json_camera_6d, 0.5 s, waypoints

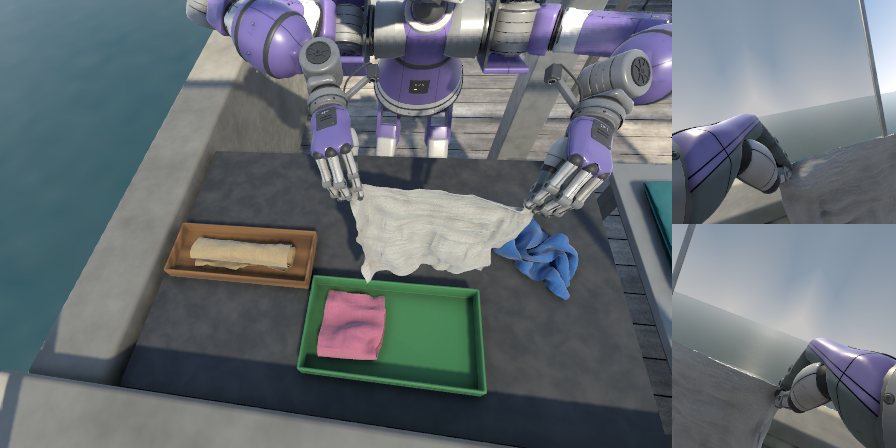R 32 -53 572, 31 88 36, -18 43 -89, 0, tips 14 42 125, 20 51 126, 4 49 125, -12 47 122. L 294 -34 529, -48 75 46, 17 -43 89, 0, tips 14 -46 122, 19 -54 125, 5 -55 124, -13 -50 122. Base. Camera 1647, -11 -52 -85
{"right": {"position": [0.032, -0.053, 0.572], "rotation": [0.934, -0.211, -0.289, -0.177, 0.430, -0.886], "gripper": 0.000, "thumb": [0.014, 0.042, 0.125], "index": [0.020, 0.051, 0.126], "middle": [0.004, 0.049, 0.125], "ring": [-0.012, 0.047, 0.122]}, "left": {"position": [0.294, -0.034, 0.529], "rotation": [-0.859, -0.507, -0.078, 0.173, -0.430, 0.886], "gripper": 0.000, "thumb": [0.014, -0.046, 0.122], "index": [0.019, -0.054, 0.125], "middle": [0.005, -0.055, 0.124], "ring": [-0.013, -0.050, 0.122]}, "base": [0.000, 0.000, 0.000]}

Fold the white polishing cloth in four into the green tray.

{"right": {"position": [0.032, -0.053, 0.572], "rotation": [0.934, -0.211, -0.289, -0.177, 0.429, -0.886], "gripper": 0.000, "thumb": [0.018, 0.070, 0.112], "index": [0.019, 0.033, 0.117], "middle": [0.005, 0.042, 0.121], "ring": [-0.012, 0.048, 0.122]}, "left": {"position": [0.294, -0.034, 0.529], "rotation": [-0.859, -0.507, -0.078, 0.173, -0.430, 0.886], "gripper": 0.000, "thumb": [0.018, -0.063, 0.114], "index": [0.019, -0.040, 0.119], "middle": [0.004, -0.050, 0.122], "ring": [-0.013, -0.051, 0.122]}, "base": [-0.001, -0.001, 0.000]}
